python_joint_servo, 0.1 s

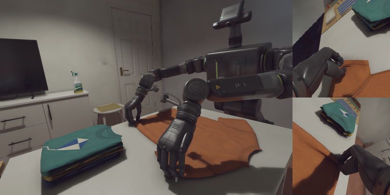R joints 85 48 -82 93 -129 62 -127, 620 -236 16, 0 0 -100, 100 0 0, 6, tips 15 35 124, 21 56 126, 4 57 125, -12 53 122, -28 57 109. L joints 90 19 -86 62 49 -64 60, 714 117 16, 2 0 -100, -99 -14 -2, 11, tips 15 -32 125, 21 -59 126, 4 -58 125, -12 -55 122, -28 -57 109. Torso joints 177. Base. Camera 940 346 293, -56 -80 -22, -81 58 -7
right.servo_j([1.476, 0.831, -1.428, 1.629, -2.257, 1.091, -2.215])
right.gripper.move(0.006)
right.move_thumb(0.015, 0.035, 0.124)
right.move_index(0.021, 0.056, 0.126)
right.move_middle(0.004, 0.057, 0.125)
right.move_ring(-0.012, 0.053, 0.122)
right.move_little(-0.028, 0.057, 0.109)
left.servo_j([1.568, 0.329, -1.505, 1.086, 0.858, -1.117, 1.052])
left.gripper.move(0.011)
left.move_thumb(0.015, -0.032, 0.125)
left.move_index(0.021, -0.059, 0.126)
left.move_middle(0.004, -0.058, 0.125)
left.move_ring(-0.012, -0.055, 0.122)
left.move_little(-0.028, -0.057, 0.109)
torso.move(0.177)
base.move(0.000, 0.000, 0.000)

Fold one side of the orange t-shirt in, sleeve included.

right.servo_j([1.469, 0.831, -1.430, 1.626, -2.261, 1.082, -2.214])
right.gripper.move(0.000)
right.move_thumb(0.015, 0.039, 0.124)
right.move_index(0.021, 0.049, 0.125)
right.move_middle(0.004, 0.052, 0.125)
right.move_ring(-0.012, 0.047, 0.122)
right.move_little(-0.028, 0.051, 0.109)
left.servo_j([1.564, 0.329, -1.508, 1.085, 0.861, -1.119, 1.050])
left.gripper.move(0.001)
left.move_thumb(0.015, -0.037, 0.124)
left.move_index(0.021, -0.053, 0.126)
left.move_middle(0.004, -0.053, 0.125)
left.move_ring(-0.012, -0.049, 0.122)
left.move_little(-0.027, -0.051, 0.109)
